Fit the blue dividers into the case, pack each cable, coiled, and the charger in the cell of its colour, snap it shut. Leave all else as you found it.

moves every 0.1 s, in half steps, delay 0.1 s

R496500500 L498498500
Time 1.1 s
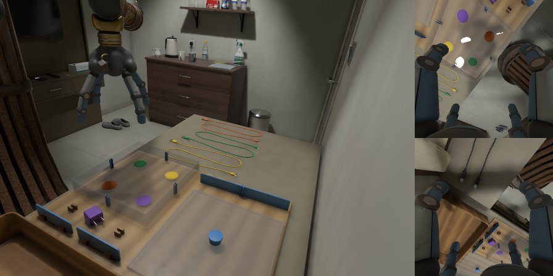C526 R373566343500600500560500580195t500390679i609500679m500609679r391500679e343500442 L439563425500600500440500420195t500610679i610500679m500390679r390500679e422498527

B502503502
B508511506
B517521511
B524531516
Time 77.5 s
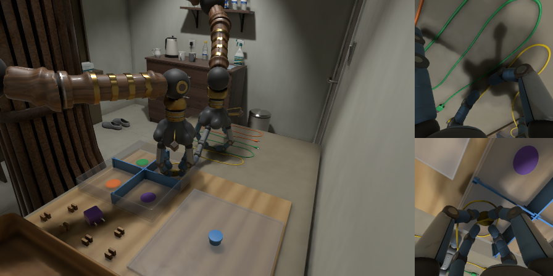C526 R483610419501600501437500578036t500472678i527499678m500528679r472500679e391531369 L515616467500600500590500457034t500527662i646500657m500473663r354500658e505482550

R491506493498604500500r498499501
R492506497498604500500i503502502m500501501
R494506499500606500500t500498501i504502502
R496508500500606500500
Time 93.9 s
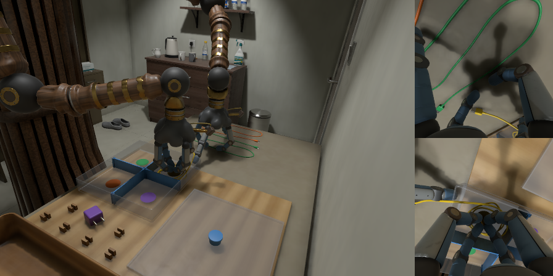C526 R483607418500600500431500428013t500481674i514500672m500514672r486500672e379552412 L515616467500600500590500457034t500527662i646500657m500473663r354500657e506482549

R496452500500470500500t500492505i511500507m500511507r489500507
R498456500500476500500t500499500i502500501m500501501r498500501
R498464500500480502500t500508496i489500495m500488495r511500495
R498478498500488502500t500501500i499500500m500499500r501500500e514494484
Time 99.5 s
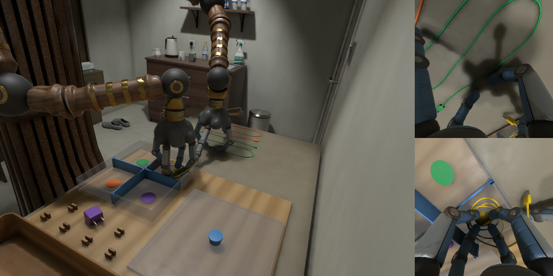C526 R483610419500600500588500453033t500474679i527501679m501526679r474500679e380549402 L515616467500600500590500457034t500527662i646500657m500473663r354500657e505482549

R496508496500606500500e502504518
R496506498500604500500
R496506498500604500500
R496508498498604502500
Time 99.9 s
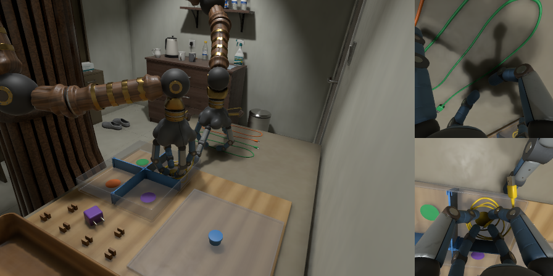C526 R483610418500600500530500405033t500473679i526500679m500526679r474500679e379551407 L515616467500600500590500457034t500527662i646500657m500473663r354500657e505482549

R494508499498604502500
R494508499500604500500
R494508497500604500500
R495506495500604502500t500499501m498503502e503500506
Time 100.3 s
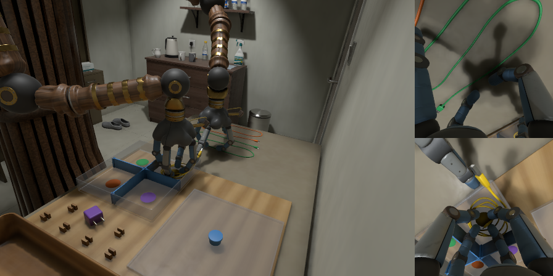C526 R483610419500600501455501411033t500473679i525499679m500526679r474500679e379552411 L515616467500600500590500457034t500527662i646500657m500473663r354500657e505482549

R496506496500604502500
R496508498498602502500
R494508499498596502500i503501501m499503501
R492508499500548500500
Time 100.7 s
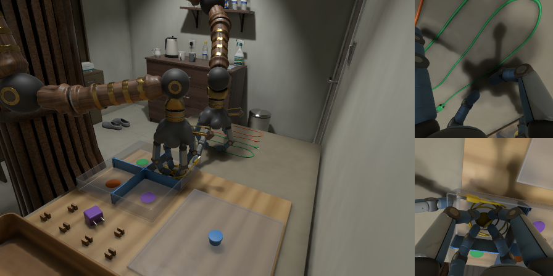C526 R483610419500600500407500464032t500474679i526500679m500526679r474500679e379552414 L515616467500600500590500457034t500527662i646500657m500473663r354500657e506482549

R494508497500480500500m499504501
R494504497500438502500
R494500499500428502500i503500501
R496486500500440500500i502499501e508496483
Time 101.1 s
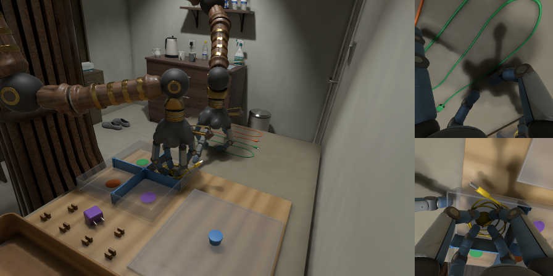C526 R483610418500600500422500437035t500474679i527502679m498528679r474500679e379552413 L515616467500600500590500457034t500527662i646500657m500473663r354500657e506482549

R496470500500458500500t500498500m501502501
R496454498500472500500t500500499i499499500m501499500
R496448500502480502500t500503499i497499499m501497499r501500500
R498454498502482502500t500504498i495499497m501494497r504500498
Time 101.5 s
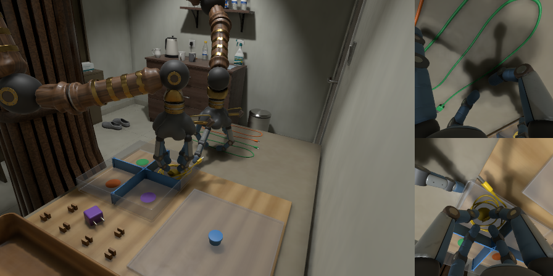C526 R482603419500600500439500420037t500472679i528501680m499529680r474500679e379552411 L515616467500600500590500457034t500527662i646500657m500473663r354500657e506482549

R498464498500482500500t500501500i498499499m501497499r501500500
R498480498500488500500t500502499i495500498m500495498r504500498
Rt500507497i489500495m500489495r511500495
R496498500t500512494i482500491m500482491r518500491
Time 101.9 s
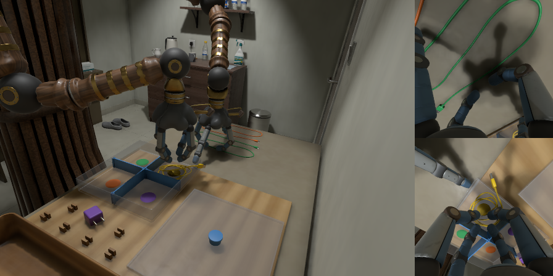C526 R483597418499600500448500414025t500477677i521500677m500521677r479500677e381551409 L515616467500600500590500457034t500527662i646500657m500473663r354500657e506482549

Rt500498501i504500502m500504502r496500502
Rm500509505
Rt500492504
R498500498500484500500t500495501i507500502m500507502r493500502
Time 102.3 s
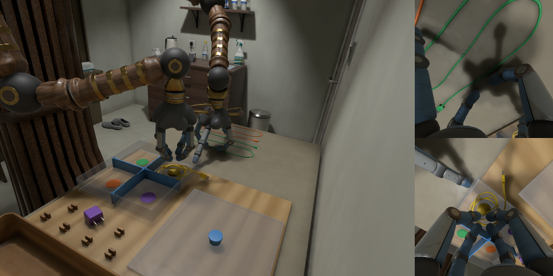C526 R482596418499600500448500415028t500476678i523500678m500523678r477500678e381551409 L515616467500600500590500457034t500527662i646500657m500473663r354500657e506482549

R498500498500446500500t500497501i504500501r496500501
R498502498500416500500
R498502498500402500500e507494475
R498502498500398500500
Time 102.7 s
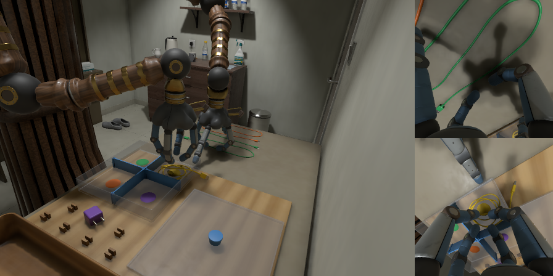C526 R483597418499600500501500400034t500473679i527500679m500527679r473500679e382550406 L515616467500600500590500457034t500527662i646500657m500473663r354500657e506482549

R498502498502398500500
R496502498502398500500e505490470
R496502498500398500500
R498502496500398500500
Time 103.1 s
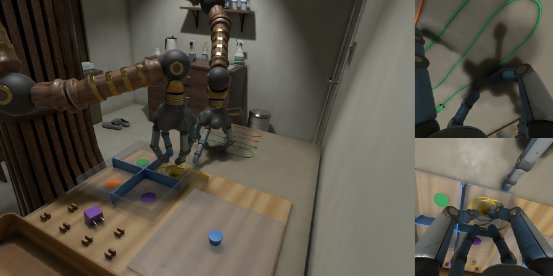C526 R483598418500600499571500430035t500473679i527500679m500527679r473500679e382549401 L515616467500600500590500457034t500527662i646500657m500473663r354500657e506482549

R498502498502398500500e509486461
R496502498502398500500
R496502496500398500500
R498502498500398500500e514480453
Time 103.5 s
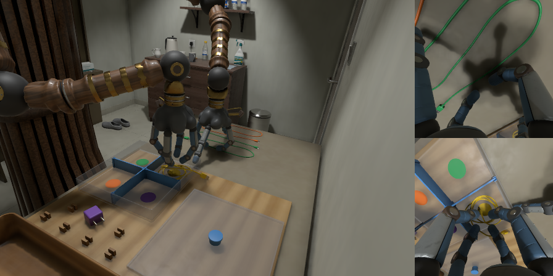C526 R483599417500600499600500490035t500473679i527500679m500527679r473500679e382547395 L515616467500600500590500457034t500527662i646500657m500473663r354500657e505482550

R498500498502398500500
R498500496502398500500
R496502496500398500500e519468444
R496502498500400500500
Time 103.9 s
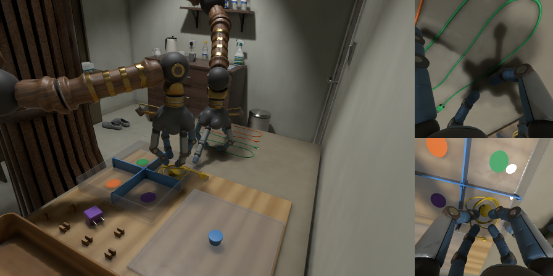C526 R483599417501600499571500570035t500473679i527500679m500527679r473500679e384541382 L515616467500600500590500457034t500527662i646500657m500473663r354500657e506482550

R498502498502400500500
R498502498502398500500
R498500498500398500500
R498500498500398500500e530450447
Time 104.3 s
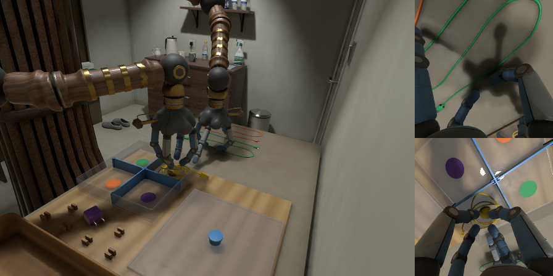C526 R483600417501600499501501600035t500473679i527500679m500527679r473500679e388533370 L515616467500600500590500457034t500527662i646500657m500473663r354500657e506482550

R498502498502398500500
R496502496502398500500
R496500496502398500500
R498500498500400500500
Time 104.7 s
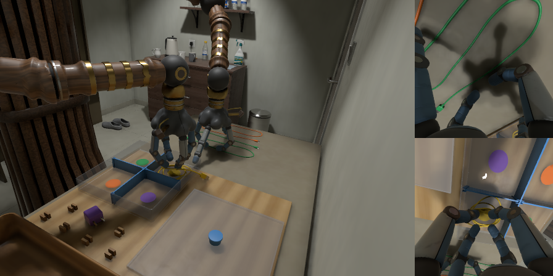C526 R483601416501600500438500578035t500473679i527500679m500527679r473500679e393524362 L515616467500600500590500457034t500527662i646500657m500473663r354500657e505482550

R498502500500400500500
R498504500502398500500
R498508500502398500500
R498516500500410500500
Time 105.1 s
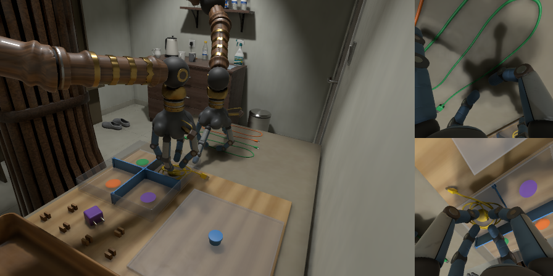C526 R483602416500600500400500503035t500473679i527500679m500527679r473500679e401511354 L515616467500600500590500457034t500527662i646500657m500473663r354500657e506482550

R498528500500450500500
R498534500
R496530500
R496522498
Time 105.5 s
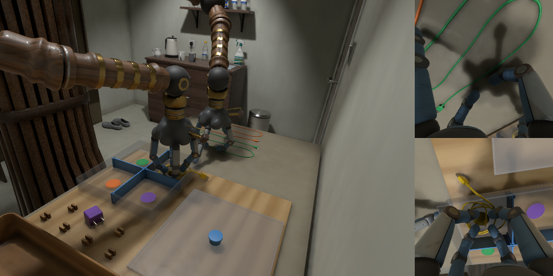C526 R483609416500600500402500481035t500473679i527500679m500527679r473500679e403510355 L515616467500600500590500457034t500527662i646500657m500473663r354500657e506482550

R498512500
R498508502500512498500
R498508504500552498500
R498506504502588500500
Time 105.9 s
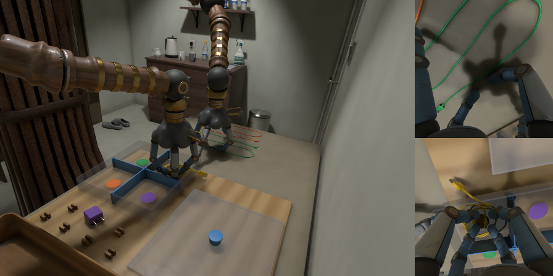C526 R483610416500600500401500489033t500473679i527499679m500526678r473500679e403511355 L515616467500600500590500457034t500527662i646500657m500473663r354500657e505482549

R495506505502604500500t500499500m500502501
R495506505500608500500i501504501
R498506504500610500500t500497501
R497506506500612500500i503505501m499502501e473550543
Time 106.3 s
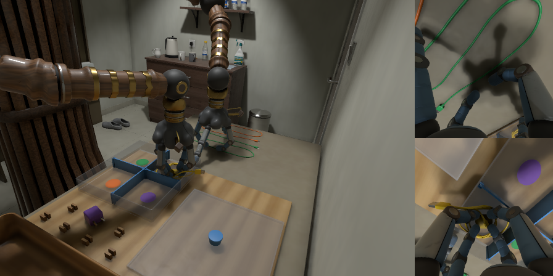C526 R483610417501600500428500569034t500473678i525497678m501527678r473500679e394525363 L515616467500600500590500457034t500527662i646500657m500473663r354500657e505482550

R497506508500612500500i503505502
R497506508500612500500i504506502
R495506507500612500500m498502501r499499500
R495506507500612500500t500498501
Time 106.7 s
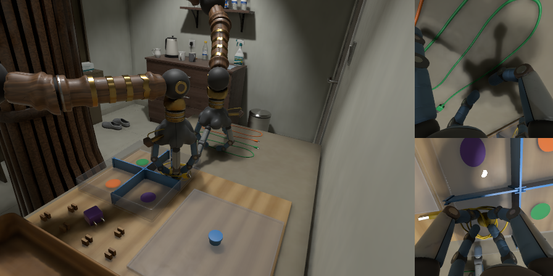C526 R483610418500600500503500600034t500473679i526500678m501527679r474501679e388535374 L515616467500600500590500457034t500527662i646500657m500473663r354500657e506482549

R495506505500612500500i504504502m498502501
R498506500500612500500r496498501e483534556
R498506498500612500500i504503502r495498502
R498506500498614500500
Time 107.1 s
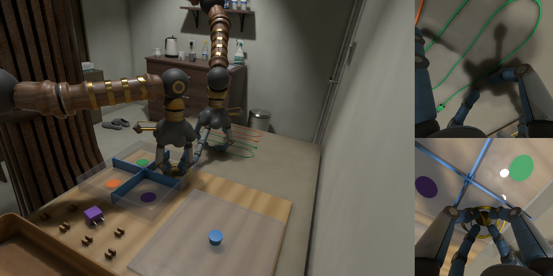C526 R483610418500600500568500573036t500472679i527501679m500528679r474500678e384542383 L515616467500600500590500457034t500527662i646500657m500473663r354500657e505482549

R498506502498614500500i503502502
R498506500498612500500r500501500e495518546
R496506500498610500500
R498506498498608500500
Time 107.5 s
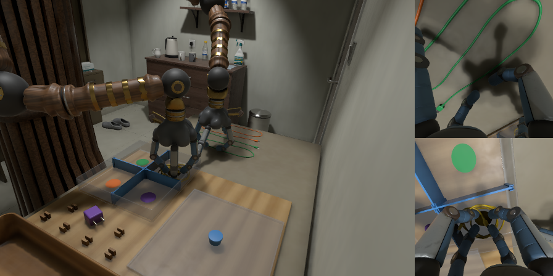C526 R483610419500600500599500489036t500472679i527499679m500527679r472500679e381548397 L515616467500600500590500457034t500527662i646500657m500473663r354500657e505482549

R498506498498608500500
R498506496498608500500i504504501m499503501e501506524
R498506496498606500500t500500499
R498506496498604500500
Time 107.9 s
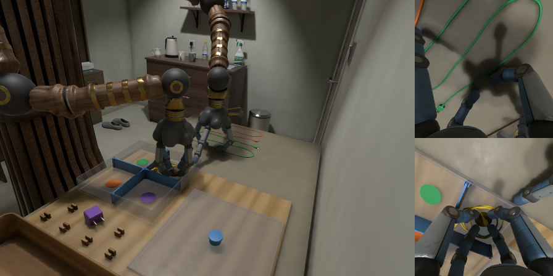C526 R483610419500600500562500421035t500472679i527500679m500527679r472500679e380550404 L515616467500600500590500457034t500527662i646500657m500473663r354500657e505482549

R496506498498602500500
R496506498500602502500t500501500i504504502m499503501r500499500
R494506497500602502500i498502500m499497499r503499499
R494506497500602502500t500505498i492501497m499491496r509500496e503500510
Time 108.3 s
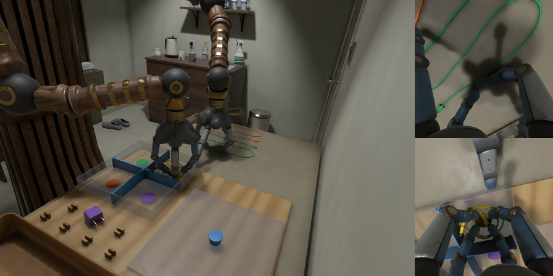C526 R483610419500600501491501400035t500473678i527499679m500527679r473500679e380551409 L515616467500600500590500457034t500527662i646500657m500473663r354500657e506482549

R495506495498604502500t500508496i487501494m500486494r513500494
R496504496500604502500t500504499i495502498m500494498r506500498
R496502498500602500500t500498502i504501502m500502502r497500502
R496500498500600500500t500494503i508501504m500508504r492500504
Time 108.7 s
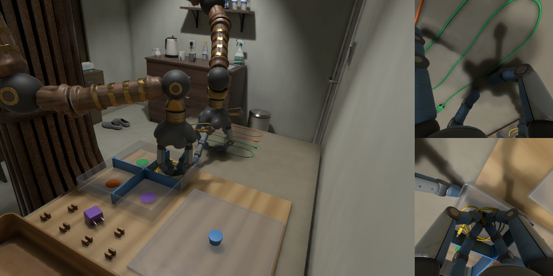C526 R483611418500600501424500435020t500479676i518500675m500518676r481500675e379552412 L515616467500600500590500457034t500527662i646500657m500473663r354500657e506482549

R496500500500596500500t500495502m500506503r494500503
R496502500498542500500
R496502500498472502500e508496487
R496500498500434502500
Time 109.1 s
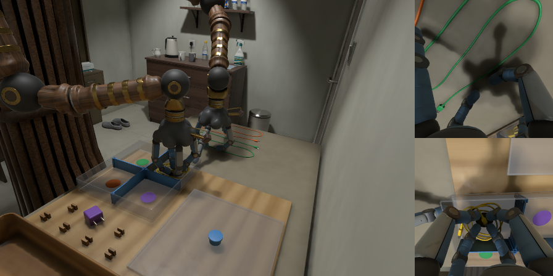C526 R483610419500600500406500465027t500476677i522499677m500522678r477500678e379552414 L515616467500600500590500457034t500527662i646500657m500473663r354500657e505482549

R496496498502426500500t500499501
R496482500502440500500
R498466500500460500500t500498501i504499502m500504501r497500501
R498452500500474500500i503499501
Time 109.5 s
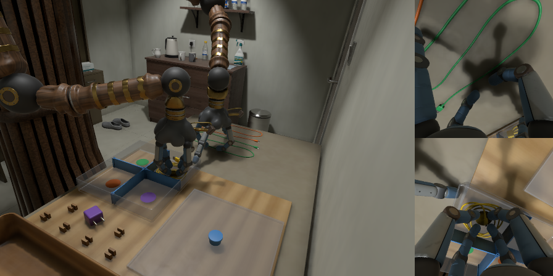C526 R483607418499600500434500424031t500474678i525500678m500524679r475500678e380551411 L515616467500600500590500457034t500527662i646500657m500473663r354500657e506482549

R496448500500480500500
R498454498500482500500i501500500m500501500
R498466498500482500500
R498480498500488500500
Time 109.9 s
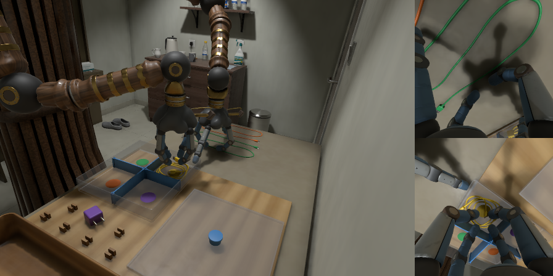C526 R483597418500600500446500416035t500473679i527500679m500527679r473500679e381551410 L515616467500600500590500457034t500527662i646500657m500473663r354500657e505482549

hold
hold
hold
R498496500500484500500 L500470504t500499500m500501500
R498492500500464500500 L501440506t500499499i499500501m500503498r501500501e510460515
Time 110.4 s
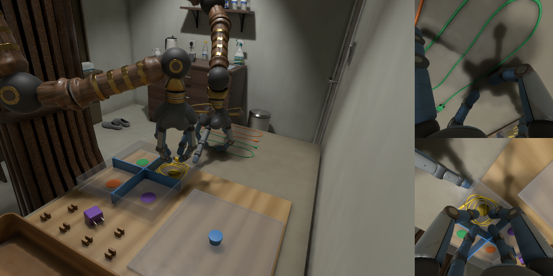C526 R483596418500600500449500414035t500472679i527500679m500527679r473500679e382550409 L515615467500600500590500457034t500527662i646500657m500473663r354500657e506480550

R496486500500448500500 L503420508t500499500m500501500e514444518
R496484500500436500500e511492475 L497420510500496500500e510448521
R498482498502422500500 L484440516500476500500t500500501e503468527
R498480498502410500500 L469466523502454502500e491500539
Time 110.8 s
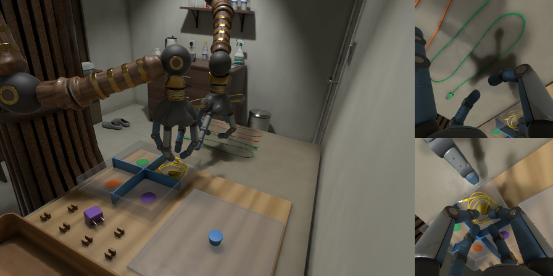C526 R483594418500600500490500400035t500472679i527500679m500527679r473500679e383549405 L515599469501600499592499460032t500526662i646500658m500475663r355500658e508469557

R498478500500406500500 L456486529502436502500i500500499r499500499e471552559
R498476500500406500500 L448496534500422500500e462566566
R498478500500406500500 L441500537500416500500
R496480498500406500500 L439500537500414500500
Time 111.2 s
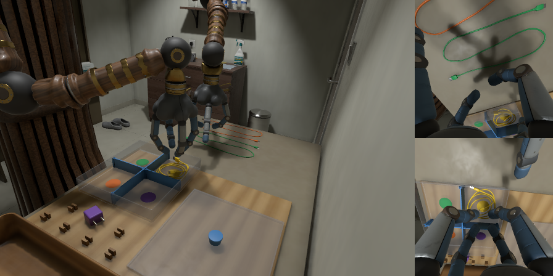C526 R483589419500600499558500418035t500472679i527500679m500527679r473500679e384547399 L506596476500600499599500511032t500526663i645500658m500474663r354500657e501480571

R497480492502404502500e517480454 L438500535502410500500i501500500
R498478482502404502500e518476446 L439500535502410502500i500500501
R499478460500404500500e511474439 L446500532500420500500i500500501
R499480441500406500500e504470432 L452500529500432500500
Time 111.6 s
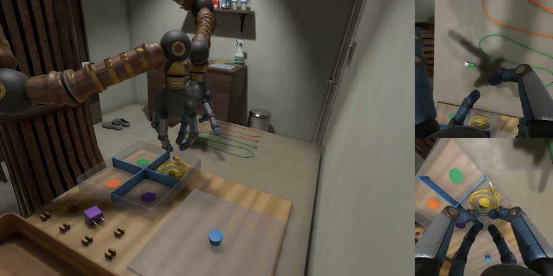C526 R483585416500600499598500478035t500472679i527500679m500527679r473500679e386543388 L494596484500600499571500570032t500526663i647500657m500474663r354500657e490492584

R500480417502408500500e501464422 L465510520502450500500
R498482397502410502500e496458415 L479524512502470500500
R498486395500420502500e493458419 L487522505502486500500
R499486407500432500500e494460431
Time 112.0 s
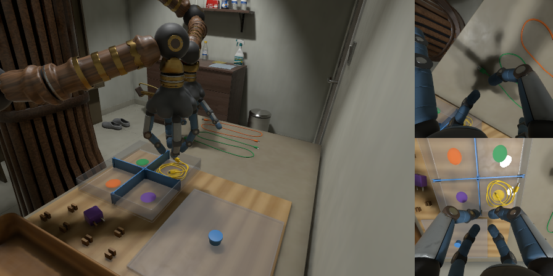C526 R483581397500600499589500545035t500472679i527500679m500527679r473500679e384535371 L487600488500600500544500590032t500526663i645500659m500474663r354500657e483499588

R498488429502446500500e496466447
R498490449500460500500e498472462
R497494473500478500500e501482478
R499496490
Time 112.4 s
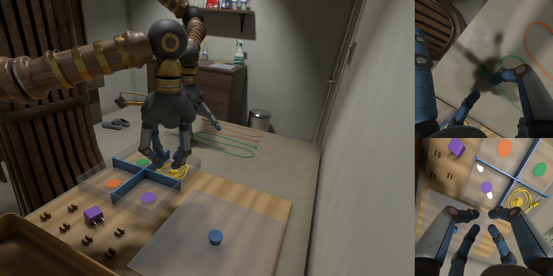C526 R483579383500600499567500575035t500472679i527500679m500527679r473500679e382529362 L487600488500600500544500590032t500526663i645500659m500474663r354500657e483499588

hold
hold
L500526500500498500500t500499500m500501500
L500550498500496500500t500498499i501500499m500503499r502500502
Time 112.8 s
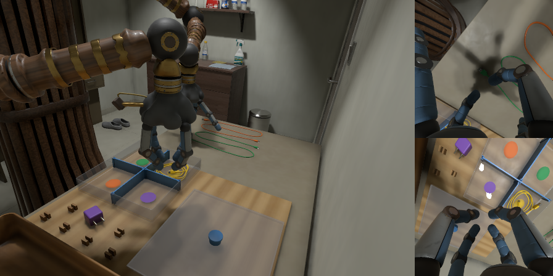C526 R483579382500600500566500575035t500472679i527500679m500527679r473500679e382529362 L487601488500600500544500590032t500526663i645500659m500474663r354500657e483500588

L500552498t500499500m500501500r501500500
L498544500498498500500i502500498
L498538500r499500499
L498532500
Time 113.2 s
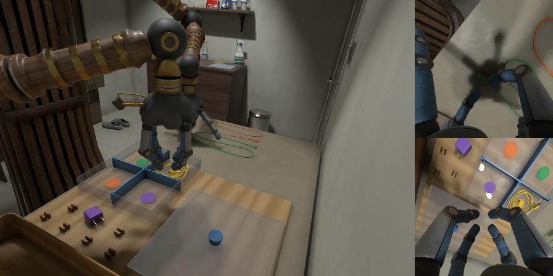C526 R483579382500600500566500575035t500472679i527500679m500527679r473500679e382529362 L488612488500600500542500591029t500525663i644500659m500476663r355500658e480505586

L498530500
L498528500
L496516500
hold
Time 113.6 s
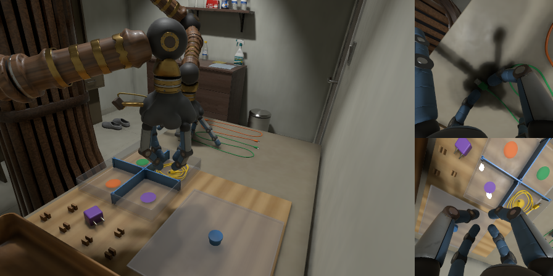C526 R483579382500600500566500575035t500472679i527500679m500527679r473500679e382529362 L488618488500600500542500591029t500524662i644500659m500476662r354500657e479507584

L498504500t500496501m500504501
hold
hold
Lt500497501m500504501
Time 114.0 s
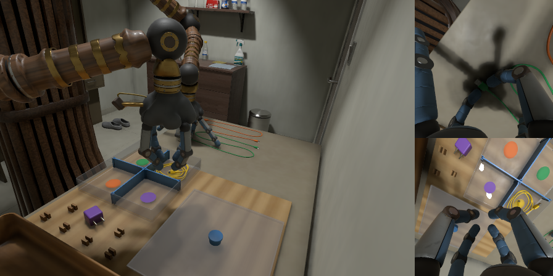C526 R483579382500600500566500575035t500472679i527500679m500527679r473500679e382529362 L488618488500600499542500591021t500520662i644500659m500480662r354500657e479507584

Lt500497501m500504501
Lt500497501
Lt500497501m500504501
Lt500501501m500499501
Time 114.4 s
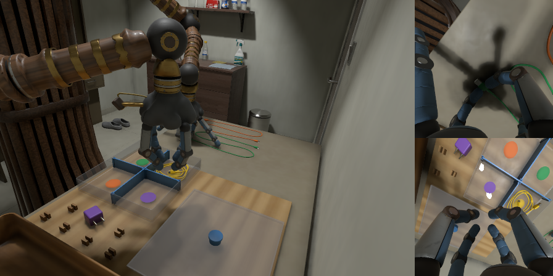C526 R483579382500600500566500575035t500472679i527500679m500527679r473500679e382529362 L488618488500600499542501591013t500516662i644500659m500484662r354500657e479507584

Lt500500499i501500499m500502499r502500502
Lt500499499i496500503m500503498r507500506
Li493500506m500503498r507500506
Li493500506r508500506
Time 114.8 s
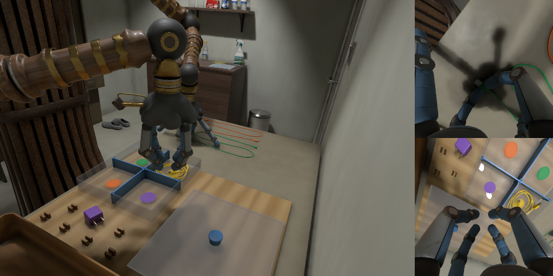C526 R483579382500600500566500575035t500472679i527500679m500527679r473500679e382529362 L488618488500600499542501591012t500516661i638500664m500485661r359500662e479507584

Li496500503r508500506
Li497500502r508500506
hold
R497498494500490500500 L498496502i497500502r508500506
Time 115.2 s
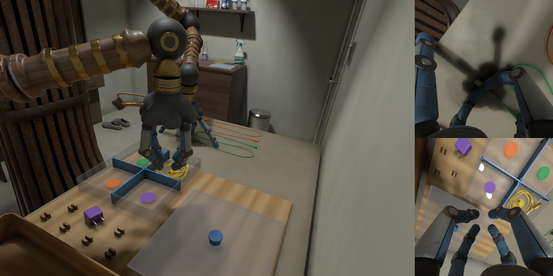C526 R483579382500600500566500575035t500472679i527500679m500527679r473500679e382529362 L488618488501600499542500591012t500516661i633500668m500485661r362500664e479507585

R498498480500472500500 L498486502i496500503
R498496464500454500500 L498474500i496500503r508500505
R498494451500436500500 L498466500t500498499i498500501r508500505
R499494441500424498500 L498454500i501500499r507500504
